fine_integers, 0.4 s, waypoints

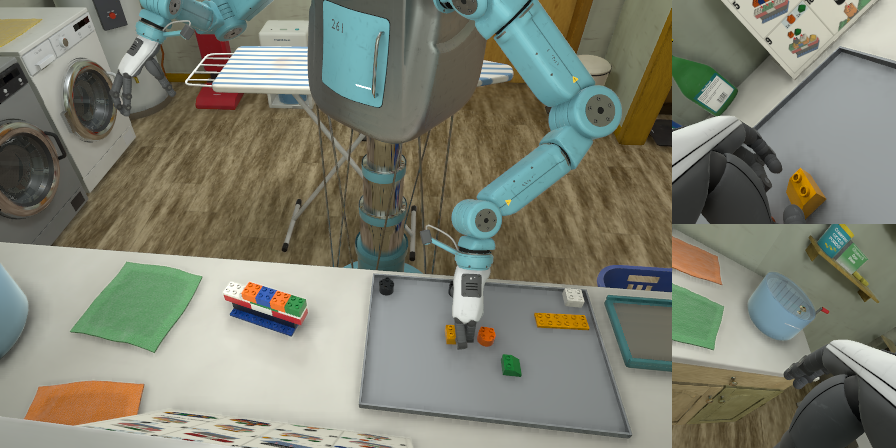R 476 -308 282, 0 0 -100, 100 0 0, 96, tips 15 -12 123, 21 106 124, 4 106 125. L 326 488 29, 0 0 -100, -76 -65 0, 23, tips 17 -20 106, 17 -73 108, 6 -44 74. Base. Camera 823 729 794, -48 -56 -68, -73 68 -5
47602,-30821,28225,22204,22217,-7,9600,1503,-1200,12308,2121,10562,12426,405,10631,12533,32560,48771,2873,-28552,13099,37,2341,1663,-2013,10584,1682,-7327,10763,633,-4380,7448,0,0,0

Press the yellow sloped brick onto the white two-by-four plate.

47603,-30822,28218,22203,22220,-9,9600,1500,-1198,12309,2123,10560,12426,403,10630,12534,32596,48801,1268,-28552,13099,37,1834,1663,-2413,10684,1682,-6827,10763,635,-4382,7460,-8,12,1
